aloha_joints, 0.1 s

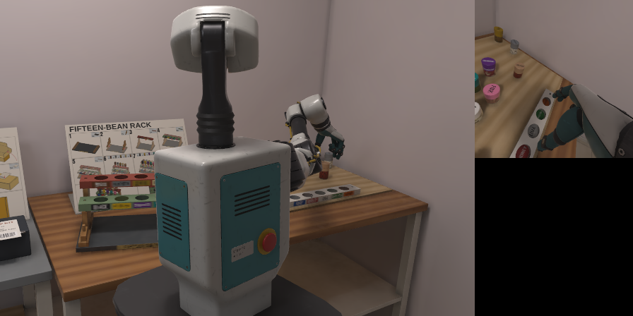R joints 61 59 41 2 -85 58, 361 -826 167, 11 -2 -99, -22 -97 0, 92, tips 15 -7 124, 24 100 126, 6 100 125, -10 40 66, -21 39 60. Torso joints 290. Base. Camera -565 498 612, 69 -66 -28, -68 -73 4
[1.065, 1.033, 0.719, 0.029, -1.479, 1.013, 0.96, 0.015, -0.007, 0.124, 0.024, 0.100, 0.126, 0.006, 0.100, 0.125, -0.010, 0.040, 0.066, -0.021, 0.039, 0.060, 0.290, 0.000, 0.000, 0.000]

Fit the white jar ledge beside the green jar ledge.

[1.073, 1.031, 0.704, 0.024, -1.469, 1.009, 0.95, 0.015, -0.006, 0.124, 0.024, 0.100, 0.126, 0.006, 0.100, 0.125, -0.010, 0.040, 0.066, -0.021, 0.039, 0.060, 0.290, 0.000, 0.000, 0.000]
